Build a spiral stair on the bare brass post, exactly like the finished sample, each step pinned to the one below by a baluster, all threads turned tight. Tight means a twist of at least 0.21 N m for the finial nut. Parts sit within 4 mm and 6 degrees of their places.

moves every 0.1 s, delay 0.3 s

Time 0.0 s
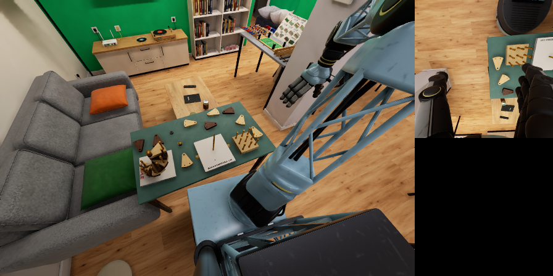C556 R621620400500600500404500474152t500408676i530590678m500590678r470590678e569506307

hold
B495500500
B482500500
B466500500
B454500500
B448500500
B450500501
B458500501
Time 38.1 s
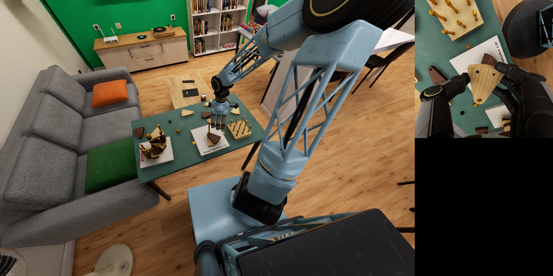C556 R514666395500600498488498401061t500460675i530531677m500544678r470530677e557512331

R500524500500500499500
R500534500
R500537500
R500539500
R500539500
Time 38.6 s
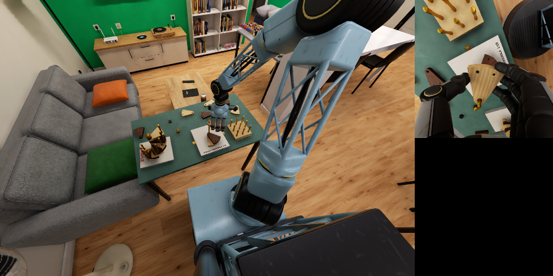C556 R514673395501600498488498401061t500460675i530531677m500544678r470530677e557514335

R500536499
R500532499
R500524500
R500515500
R500507499
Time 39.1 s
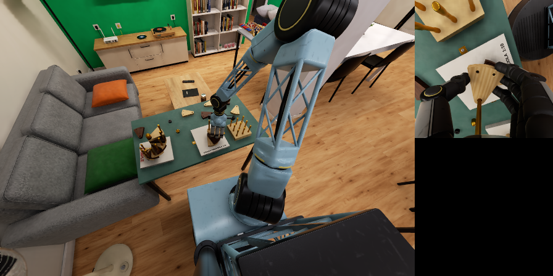C556 R514693395501600498488498401061t500460675i530531677m500544678r470530677e554524351

hold
hold
hold
Rt500520496i500494499m500482497r500491498
Rt500507499i500498500m500494499r500497499
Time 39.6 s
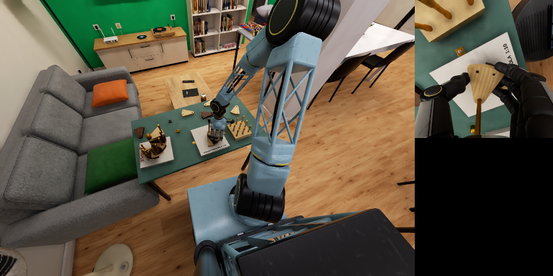C556 R514698395501600498488498401061t500460675i530531677m500544678r470530677e552528356

Rt500499500i500501500m500501500r500501500
hold
Ri500501500m500501500r500501500
Rt500500499i500501500r500501500
R500498501t500499500i500502500m500501500r500502500
R500492501t500498500i500503500m500501500r500502500
R500485500m500501500
R500482500t500499500
R500484500t500501500i500503500m500499500r500503500
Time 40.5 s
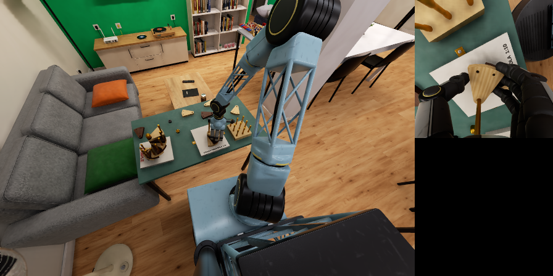C556 R514698395501600498488498401067t500457675i530533678m500547678r470533678e552528356

R500490500i500505500r500506500
Rm500497499r500506500
hold
Rm500497500
R500498500t500498500i500504500m500500501r500504500
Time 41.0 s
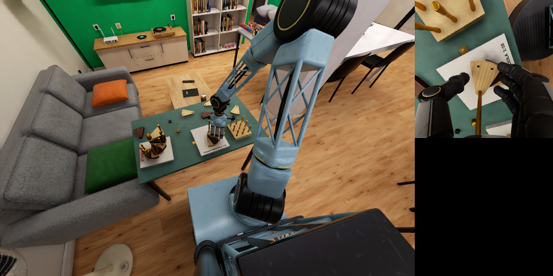C556 R514691395501600499488499401068t500456676i530537678m500547678r470536678e554524351

R500487500t500494500i500507500m500504500r500507500
R500472501t500491500i500510500m500508500r500510500
R500455502500501500500t500488501i500511501m500510500r500512501e504478465
R499445504500505500500t500487500i500512500m500511500r500512500e502475458
R495442510500512500500t500488500i500512500m500511500r500511500e497477460
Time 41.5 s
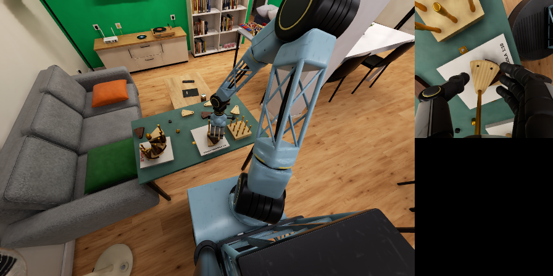C556 R514689395501600498488498401067t500455676i530543678m500546678r470543678e555523349

R493445517500521501500i500508500m500507500e493482470
R490459526499531501500m500503500e489491487
R488473532499538500500r500502500e486500504
R486490536499542500500
R485500537500543500500t500499500
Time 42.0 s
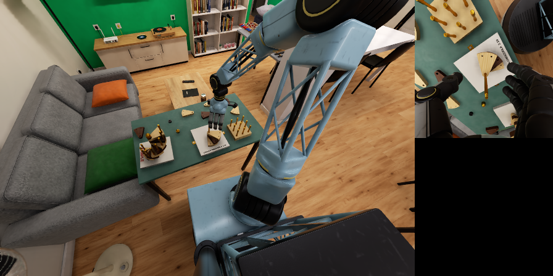C556 R512663399500600499472499404097t500440676i530559678m500560678r470558678e554511330

R486510536501543500500
R486515536501543500500
R486520535501543500500
R487523535501542499500
R487527534501541499500
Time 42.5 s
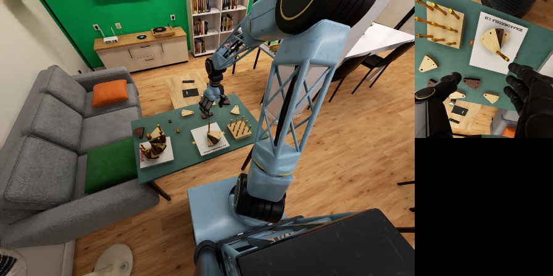C556 R505657417499600498414499448100t500438676i530560678m500561678r470560678e546515338

R487529534501540500500
R487532533501539500500
R488534532501539500500
R487537531501538499500
R488538531501537499500
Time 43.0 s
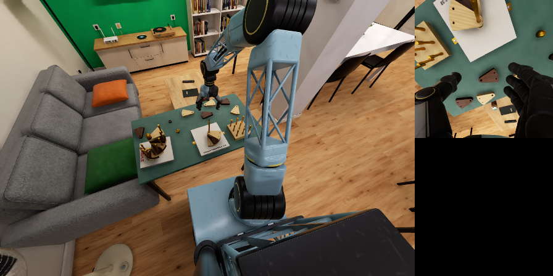C556 R498670435499600499402500522100t500438676i530560678m500561678r470560678e534526355

R489541530501535500500
R490542527502532500500
R493537519502524500500
R495528511501514500500
R499515505501506500500
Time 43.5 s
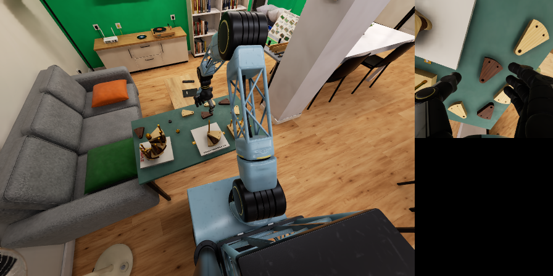C556 R491688451500600499438501579100t500438676i530560678m500561678r470560678e520543370

R500506502501502500500
R500500500
hold
hold
hold
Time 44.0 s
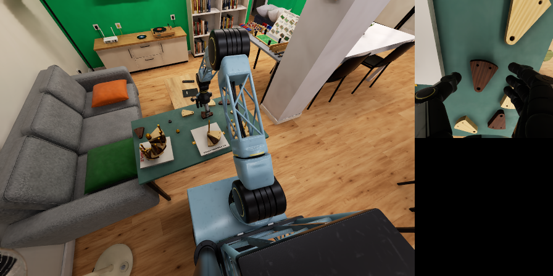C556 R489701457500600499460501592100t500438676i530560678m500561678r470560678e514553377

R500512500t500504500i500497500m500497500r500496500
R499525499t500507500i500493500m500494500r500493500
R499530499t500510500i500490500m500490500r500490500
R500523500t500510500i500489500m500489500r500488500
R501512500i500488500m500488500r500488500
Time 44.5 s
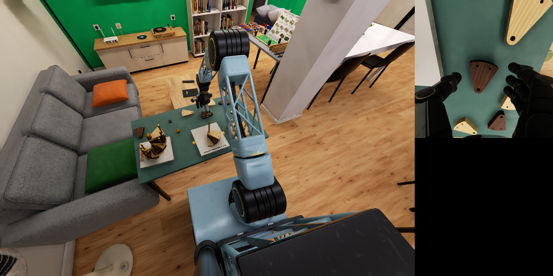C556 R489704457500600500460500592098t500439676i530559678m500560678r470559678e513554377

Rt500506500i500488500m500488500r500488500
Rt500507500i500488500m500488500r500488500
R500500499t500509500i500488500m500488500r500488500
Rt500506500i500488500m500493500r500488500
Rt500498500i500488500m500502500r500488500
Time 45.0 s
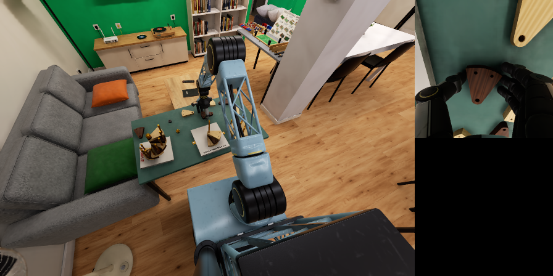C556 R489712457500600500460500592071t500450676i530543678m500544678r470542678e512560381

Rt500505499i500499499m500496499r500499500
Rt500516497i500497498m500490497r500498498
Rt500527494i500496497m500484496r500495497
Rt500528493i500492497m500482496r500492497
Rt500527494i500489498m500479496r500490498
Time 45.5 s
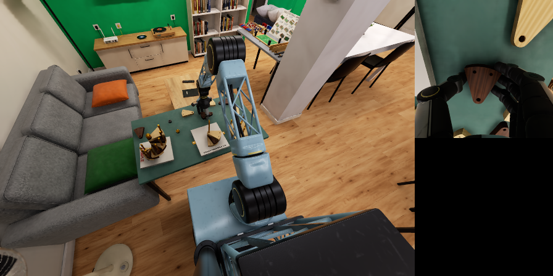C556 R489712457500600500460500592065t500452676i530531678m500540678r470529678e512559380

Rm500477496
hold
Ri500491498m500477495
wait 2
R500488500
R501474499500502500500
R506460494500512500500
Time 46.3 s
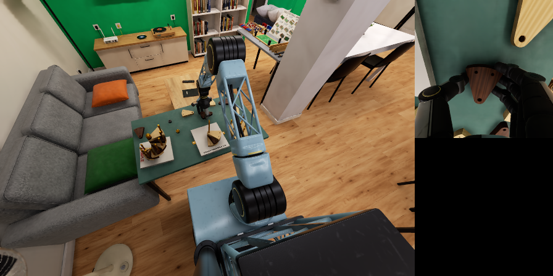C556 R489712457500600500460500592061t500457675i530530677m500541678r470529677e512559381

R512456488500523500500
R516456483500533500500
R518458479500539500500
R519462477500543500500
R519465477499544500500
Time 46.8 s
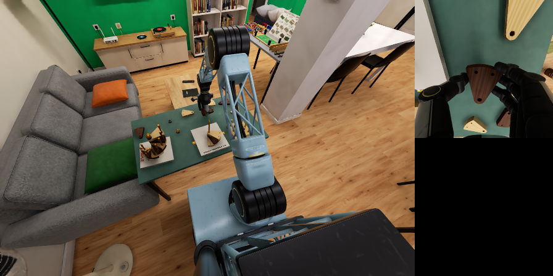C556 R491698454500600500475500597061t500457675i530530677m500541678r470529677e513549374

R518468476499545500500
R516470475499545500500
R515472474500545500500
R514473474499545499500
R513474473499546499500
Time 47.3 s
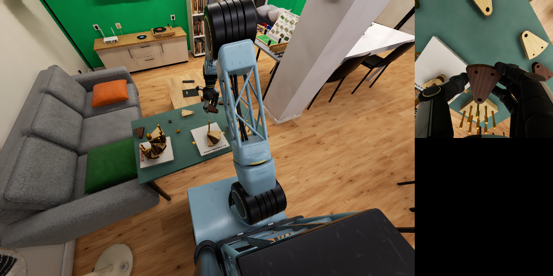C556 R501679443500600501549500587061t500457675i530530677m500541678r470529677e510532357

R512475472499546499500
R511477471499546500500
R510479471499546500500
R508481471499546499500
R507482470499546499500
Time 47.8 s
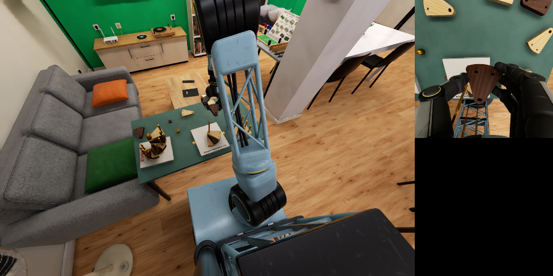C556 R508665429500600500597500522061t500457675i530530677m500541678r470529677e505521341

R506485470499546499500
R505488470499545500500
R503494470499544500500
R503501471499542499500
R502510479499532499500
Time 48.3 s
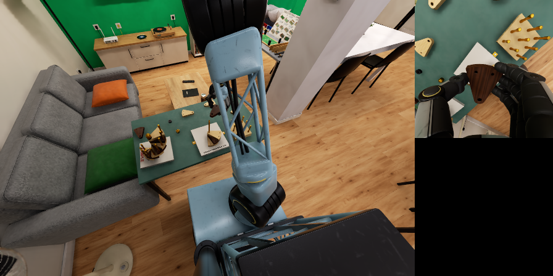C556 R513655414500600500582500442061t500457675i530530677m500541678r470529677e502514325

R501516487499519500500
R500513495499509500500
R500506498
hold
hold
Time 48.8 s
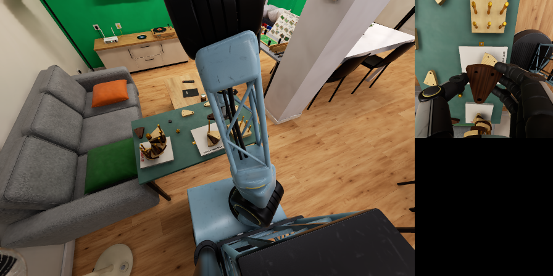C556 R514657402500600499532499405061t500457675i530530677m500541678r470529677e498512317

R500504501500499500500
R500508501
R500511501
R500512500
R500513499i500492499r500489497
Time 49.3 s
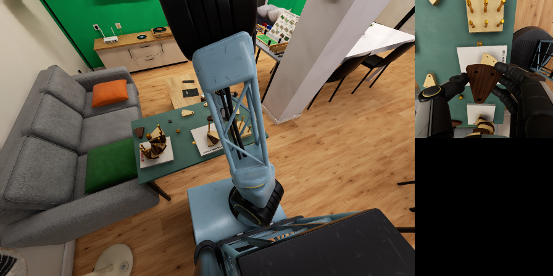C556 R514659401500600498530498405061t500457675i530530677m500541678r470529677e497513319

R500512500
R501507500
R501502500
hold
hold
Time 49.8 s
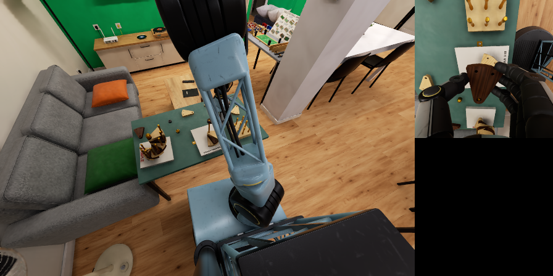C556 R514666401500600498530498405061t500457675i530531678m500541678r470528677e495516323

R500513500501500499500
R500528500
R500539500500500499500
R500542500
R500541499
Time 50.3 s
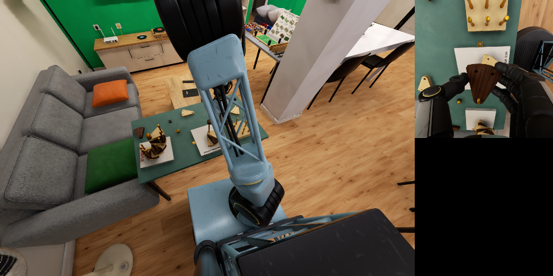C556 R513670401500600499530499405061t500457675i530531678m500541678r470528677e494516324

R500539500
R500529500
R500518500
R500507500
R500502499
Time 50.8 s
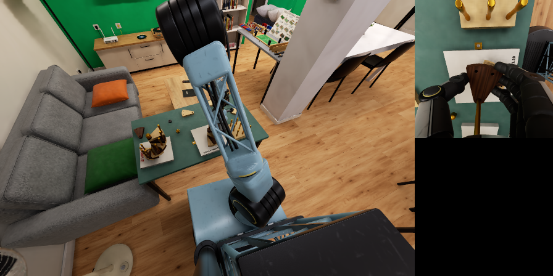C556 R514691401501600498530498405061t500457675i530531678m500541678r470528677e489527339

hold
hold
R501500500t500519496i500493498m500482496r500493498
Rt500506499i500498499m500494499r500498499
R500500500t500499500i500501500m500501500r500501500
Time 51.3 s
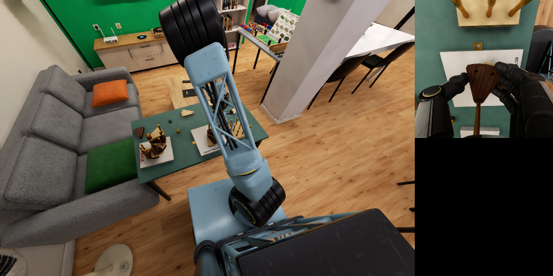C556 R513694401501600499530499405061t500457675i530531678m500541678r470528677e489529342

hold
Ri500501500r500501500
Rt500499500i500501500m500501500r500501500
R500498500t500498500i500503500m500501500r500502500
R500492500m500501500r500502500
R500485500i500502500m500501500
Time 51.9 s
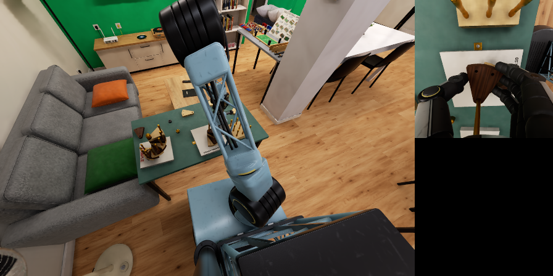C556 R514694401501600499530498405066t500455675i530532678m500544679r470530677e490529342

R500482500
R500484500t500501500i500503500m500499500r500504500
R500490500i500506500m500498500r500508501
Rt500502501m500497500r500508501
Rt500503501
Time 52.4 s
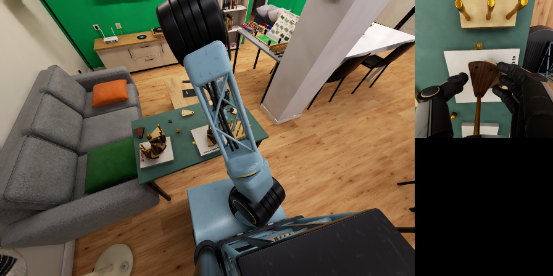C556 R514688401501600499530499405068t500454675i530535678m500545679r470532677e490526339

Rt500502500r500503500
R500499502t500499500i500503500m500501500r500504500
R499496511500499500500t500495500i500506500m500505500r500507500
R498493523500497500500t500491500i500510500m500508499r500510500
R497495541500496500500t500489500i500511500m500511499r500511500
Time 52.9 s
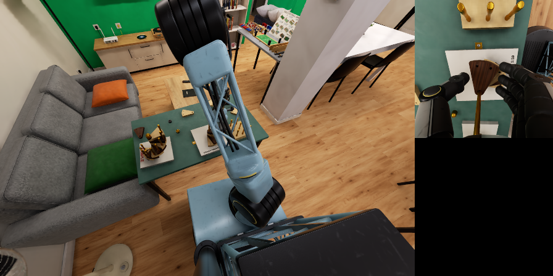C556 R514687401501600499530498405063t500456676i530541678m500542679r470540678e490525337

R496500556500495500500t500488500i500512500m500512500r500512500
R496505564500494500500t500488500i500511500m500511500r500511500
R496507565501493500500i500508500r500508500
R496508565501494501500
R495510565501494501500
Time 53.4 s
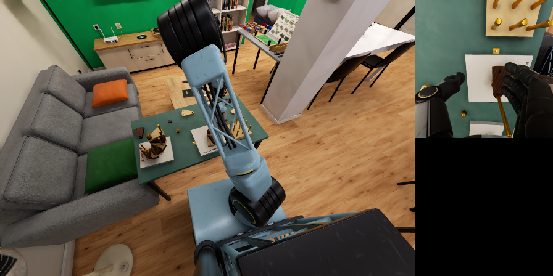C556 R512685420501600498536498407087t500444676i530554678m500555678r470554678e488531343

R495512565501494501500m500501500
R495513565502494501500
R496514565502494501500
R496515565502494501500
R496516563501494501500
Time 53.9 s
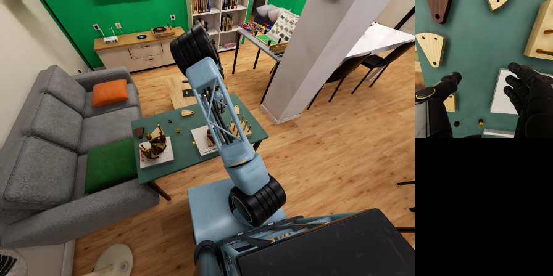C556 R509690454501600498547498412099t500438676i530560678m500560678r470560678e487549363

R496516559501494501500
R497516547502495501500
R498514533
R499509517502499501500
R500504507
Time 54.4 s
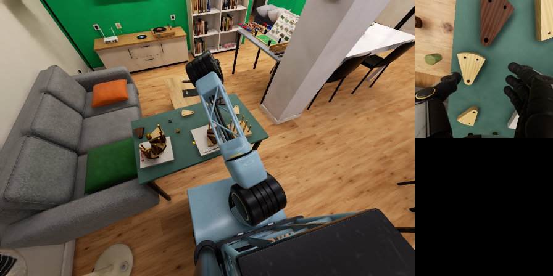C556 R507698486501600498556497417099t500438676i530560678m500560678r470560678e493575382

hold
R500498500501500501500
R500501500t500502500i500499500m500499500r500499500
R500511502t500505500i500495500m500495500r500495500
R499523503501499500500t500509500i500492500m500492500r500492500
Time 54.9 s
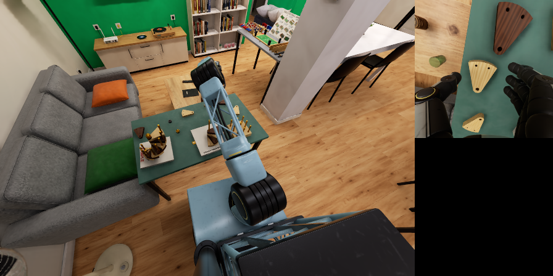C556 R506701492500600499557499418099t500438676i530560678m500560678r470560678e497585388

R499527503t500511500i500489500m500489500r500489500
R499523501i500489500m500488500r500489500
R500514500t500506500i500488500m500488500r500488500
Rt500506500i500488500m500488500r500488500
Rt500508500i500488500m500488500r500488500
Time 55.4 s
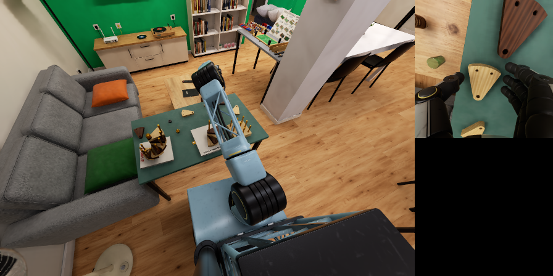C556 R506709493500600500558500419082t500446676i530551678m500552678r470551678e497589389

Rt500510500i500488500m500488500r500488500
Rt500499500i500488500m500501500r500488500
Ri500488500r500488500
Rt500510498i500498499m500494498r500498499
Rt500522496i500499498m500486497r500497498
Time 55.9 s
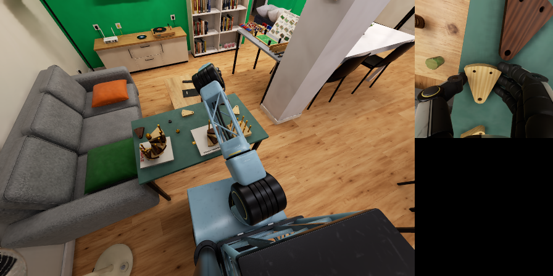C556 R506712493500600500558500419062t500453676i530536678m500539679r470535678e498591390

Rt500531493i500498498m500481496r500494497
Rt500527494i500494498r500491497
Rt500526493i500489497m500476495r500489497
Ri500487497
Rr500491498
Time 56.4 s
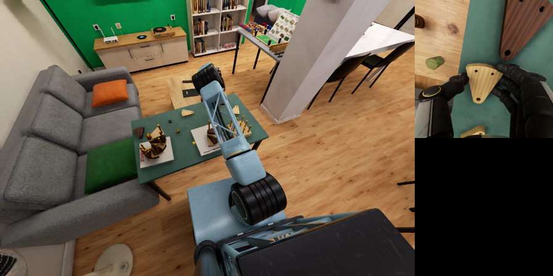C556 R506712493500600500558500419061t500457675i530532678m500541678r470528677e497591390

Ri500489498r500492498
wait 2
R500488500
R500476497
R501465485500499501500
R501462470500498500500
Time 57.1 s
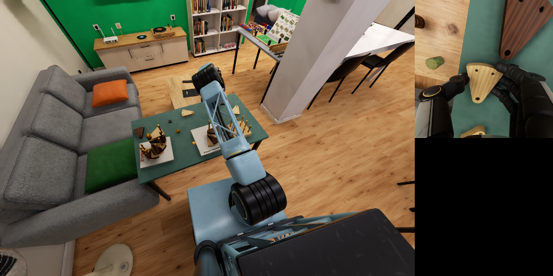C556 R506712493500600500558500419060t500458675i530531678m500541678r470527677e497591390

R502460458499497500500e484445469
R501460450499496500500
R503462446499496500500
R504462443499496499500
R503464441499496499500
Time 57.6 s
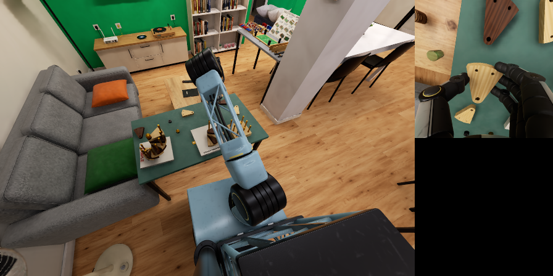C556 R507694480499600501561501421060t500458675i530531678m500541678r470526677e494572381

R502465441499496499500
R504466440498497499500
R504467440498496499500
R503469439499496500500
R503470439499496500500
